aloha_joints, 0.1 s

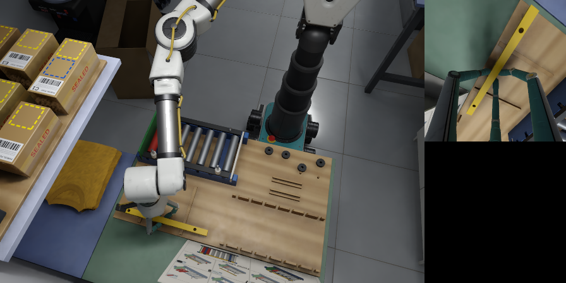R joints 76 30 -98 48 90 -70 -160, 712 -356 808, 0 0 -100, -100 1 0, 19, tips 0 -19 199, 11 8 198, -12 8 198. Torso joints 430. Base. Camera 921 -117 1765, -47 -14 -87, -26 96 -2
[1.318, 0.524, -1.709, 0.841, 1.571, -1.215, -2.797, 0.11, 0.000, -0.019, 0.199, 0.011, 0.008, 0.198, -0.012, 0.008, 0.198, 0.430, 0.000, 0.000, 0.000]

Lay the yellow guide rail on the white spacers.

[1.352, 0.593, -1.710, 0.978, 1.553, -1.240, -2.729, 0.02, 0.000, -0.012, 0.197, 0.009, 0.004, 0.197, -0.010, 0.005, 0.197, 0.430, 0.000, 0.000, 0.000]
